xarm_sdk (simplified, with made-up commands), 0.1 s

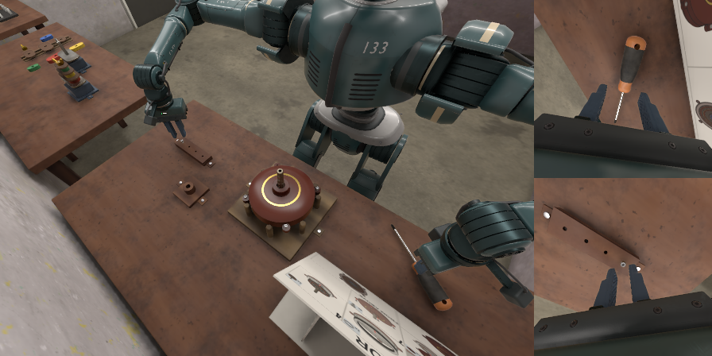R 371 -421 59, 0 0 -100, 71 -70 0, 20. L 300 363 76, -10 6 -99, 81 -58 -12, 50. Base. Camera 604 220 623, -39 -41 -82, -64 77 -8
right.set_servo_cartesian([370.6, -420.5, 58.8, 180.0, 0.0, 45.2])
right.set_gripper_position(156)
left.set_servo_cartesian([300.0, 362.5, 76.1, -173.3, 0.9, 54.5])
left.set_gripper_position(388)
base.move(0.0, 0.0, 0.0)

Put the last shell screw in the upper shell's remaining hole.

right.set_servo_cartesian([370.6, -421.5, 46.8, 179.9, 0.0, 45.3])
base.move(-0.1, 0.0, 0.0)
